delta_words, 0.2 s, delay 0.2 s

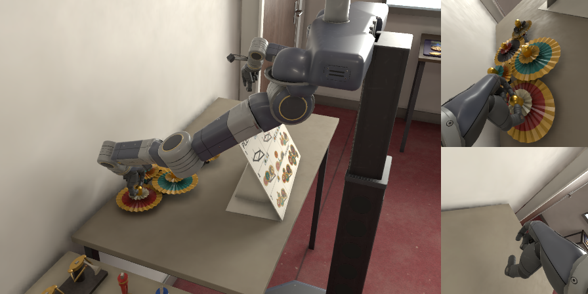R 112 734 1743, 0 100 -1, -16 1 99, 22, tips 17 21 106, 17 73 107, 7 43 74, -10 40 66, -21 39 60. L -281 887 1225, 0 100 0, -25 0 -97, 12, tips 20 -28 107, 17 -64 108, 7 -45 63, -11 -43 56, -22 -42 51. Base. Camera 1735, 0 50 86, 100 0 0

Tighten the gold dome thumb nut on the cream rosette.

R right 0t500500500i500500500m500501499r500500500l500500500 L down 2 near 1 ccw 2 open 2t500502500i500498500m500501500r500501500l500500500 B500500500
